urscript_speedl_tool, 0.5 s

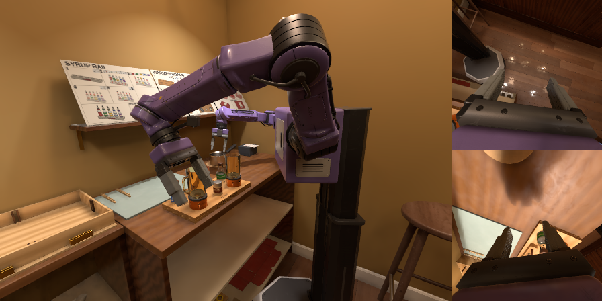R -56 268 1172, -18 97 -15, 98 16 -9, 63. L -79 193 429, 48 83 -28, -51 0 -86, 88. Base. Camera 428, -1 23 97, 100 4 0

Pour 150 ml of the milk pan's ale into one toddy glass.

speedl(in_tool([0.231, 0.015, -0.002, 0.18, 0.08, 0.42]), a=5) # right
rq_move(84) # right
speedl(in_tool([0.000, 0.000, 0.000, 0.00, 0.00, 0.00]), a=5) # left
rq_move(16) # left
set_base([0.000, 0.000, 0.000])
